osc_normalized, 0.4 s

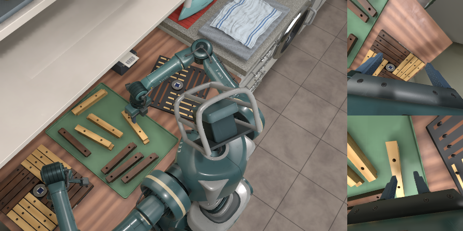R 429 -32 917, 1 0 -100, -5 -100 0, 43. L 321 432 1058, 0 0 -100, -53 85 0, 110. Base. Camera -206 563 2399, 31 -41 -86, -73 -68 6

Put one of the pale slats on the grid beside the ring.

[-0.005, 0.132, -0.023, -0.001, 0.010, -0.173, 0.22, 0.000, 0.000, 0.000, 0.000, 0.000, 0.000, -1.00, 0.000, 0.000, 0.000]
